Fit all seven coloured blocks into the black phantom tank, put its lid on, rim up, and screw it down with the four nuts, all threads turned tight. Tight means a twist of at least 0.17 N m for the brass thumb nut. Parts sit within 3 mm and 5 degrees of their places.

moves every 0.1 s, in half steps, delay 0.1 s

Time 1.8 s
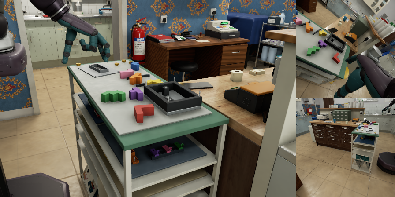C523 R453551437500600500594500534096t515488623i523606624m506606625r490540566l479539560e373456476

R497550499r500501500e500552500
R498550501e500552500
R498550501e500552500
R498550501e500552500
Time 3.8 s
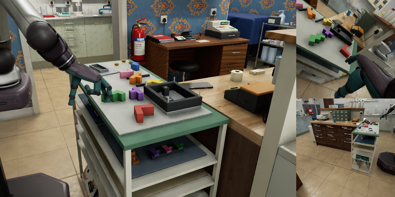C523 R454582442500600500593500536086t515495624i523595626m506599625r490540566l479539560e372487479

R520498644500488500500t500512500i501490500m500488500
R521498655500486500500t500506500i500495500m500490500
R522498657500486500500t500505500i500496500m500495500
R522498657500486500500t500505500i500498500
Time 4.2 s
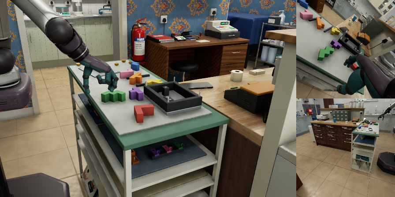C523 R458582468500600500590500543065t515506624i524586625m506586625r490540566l479539560e369484487

R522498657500486500500t501519499i499491500m500493499r500500498l500500498
R523498658502486499500t500506500i500496500m500496500r500500499l500500499
R523498658501486497500t500497500i500502500m500499500r500500501l501500500
R522498657501486497500r500500501l500500501
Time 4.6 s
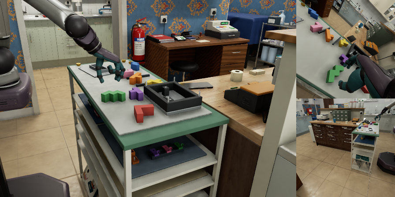C523 R463582496500600500586500551052t515515624i523581625m506583625r490540565l479539559e368483493

R522498657500486500500l500500501
R524496656500486500500i500501500m500501500
R524498656500488500500
R524498656502488499500
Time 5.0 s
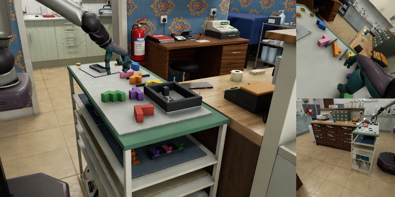C523 R468582527499600499581501558061t515509624i524585625m506584625r490540566l478539560e372484497

R522498657502486499500
R522496657501486497500
R522496657501486497500
R522496657502486499500
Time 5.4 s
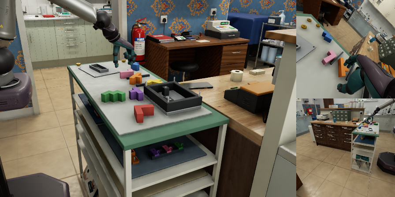C523 R472582551500600500577500564061t515509624i524585625m506584625r490540566l478539560e381487504

R522498657502486499500
R523498654500486500500
R521498655500486500500
R524496656501486497500
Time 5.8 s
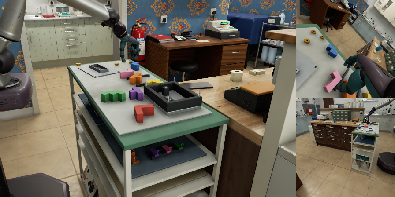C523 R477581579499600499571501571061t515509624i524585625m506584625r490540566l478539560e390493517

R522500652502488499500
R520512635502488499500
R515530610502490499500
R509548570
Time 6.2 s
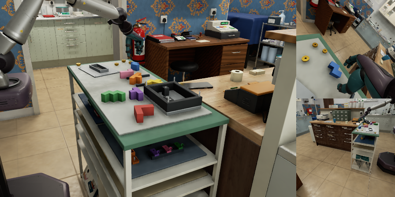C523 R481584604499600500565501576061t515509624i524585625m506584625r490540566l478539560e399502530

R504558537
R501544511
hold
hold
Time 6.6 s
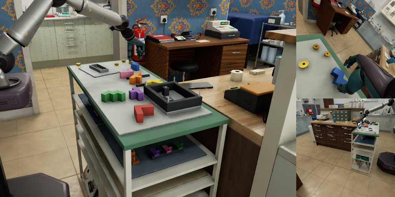C523 R481592609500600500565500576061t515509624i524585625m506584625r490540566l478539560e402507534

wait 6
R498496496
hold
hold
R498498496
hold
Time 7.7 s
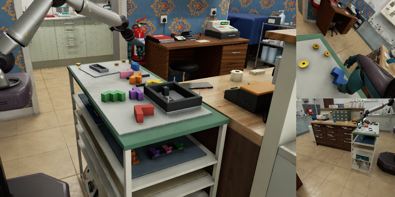C523 R481592609500600500565500576061t515509624i524585625m506584625r490540566l478539560e402507534

hold
R499512494500498500500
R499528494502496499500
R499540494
R500538496
R498526496
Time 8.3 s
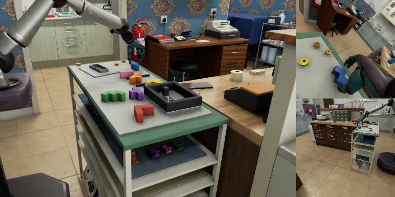C523 R481596608500600501563499577061t515509624i524585625m506584625r490540566l478539560e404508533

hold
hold
Rt500506500i500494500m500494500
Rt500512500i500488500m500488500
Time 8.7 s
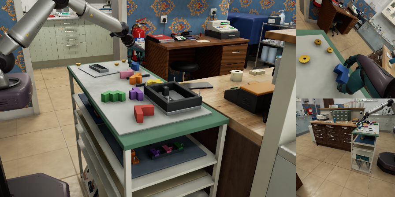C523 R481599608500600501563499577060t515509624i524585625m506584625r490540566l478539560e405509533

hold
Rt500511499i500495500m500495499r500500499l501500499
Rt502527493i499489497m500490496r500500497l501500497
Rt504542485i498481495m500482493
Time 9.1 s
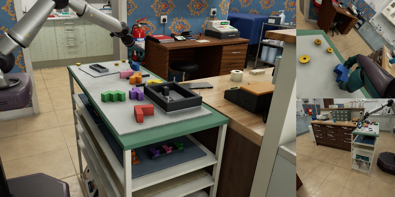C523 R481599608500600501563499577043t515517625i524576626m506576625r490540566l479539559e405509533

Rt505544482i498478494m499479492r500500497l501500497
Rt505545481i497475493m499476491r500500497l501500498
Rt505544482l500500498
Rt504540485i498477494m500478493r500500497l500500498
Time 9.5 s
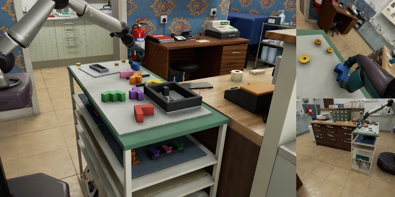C523 R481599608500600501563499577040t515520624i523576625m506576625r490540562l479539556e405509533

Rt503534489i499481496m500482495l500500498
Rt502528492i499485497m500486496r500501497l500501498
R499494498t501520495i499489498m499489497r500501497l500501498
R498470496t500514497i499492499m499492498l500501498
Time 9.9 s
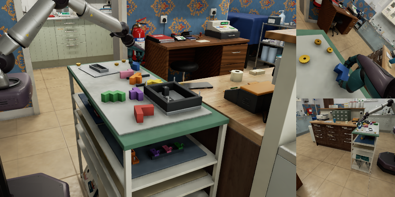C523 R481599608500600501563499577041t515520624i524576625m507576625r490540559l479540553e405509533

R498440496t500512498i499493499m500493499r500501498
R498412496t501517497i499490499m500490498l500501499
R498402496t502527493i499486497m500486496r499502499
R498408496t503537488i498481496m499482494
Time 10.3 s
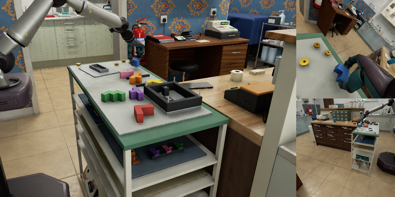C523 R481587608500600501563499577042t515518624i524575625m506575625r490542556l478541551e401505532

R498422496i498482496
R499450498
Rt503535489
R499492498t503532490i499483496m500484495
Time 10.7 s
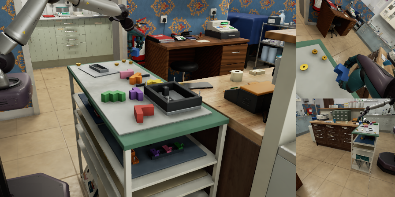C523 R481577608500600501563499577041t515519624i523575625m506575625r490543556l478541551e399503531

Rt502529492i499485497m500486496
Rt502526494i499487498m500488497
Rt501523495i499489498m500489497 B500499500
Rt501521495 B504492500
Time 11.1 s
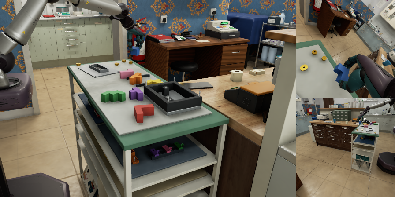C523 R481577608500600501563499577041t515519624i523575626m506575625r490543556l478541551e399503531

Rt501520496i499490498m500490497 B511479500
B517465500
Rt502525494i499487497m500487496 B521455499
Rt502529492i499486497m500486496 B522453499
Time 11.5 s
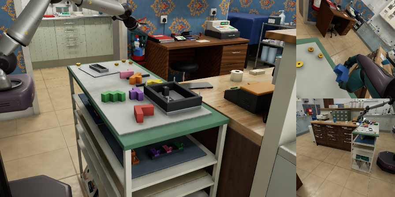C523 R490577599500600501563499577042t515518625i523575625m506575625r490543556l478541551e410503520

Rt502531492i499486497m499485496 B520458500
Rt503531491i499486497 B515469500
B509483500
Rt503530492m500486495
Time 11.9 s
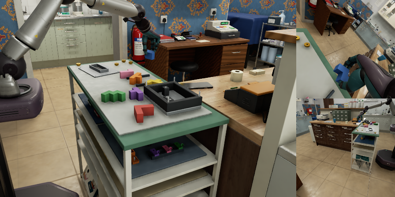C523 R504577586500600501563499577041t515518624i524574625m506574625r490543556l478541551e421502509

Rt503528493m500486496
Rt502527493i499487498m500487496
Rt502525494i499488498m499488496
Rt502524495i499489498m499489497
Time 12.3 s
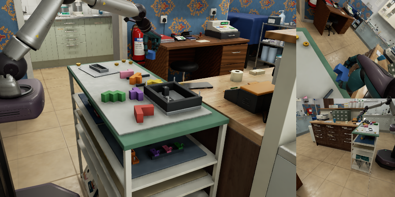C523 R503576586500600501563499577041t515518625i524575625m506575625r490543556l478541551e421503509

Rt502522495i499490498
Rt502521495m500490497
Ri499491498
Rt502523495i499489498m500489497
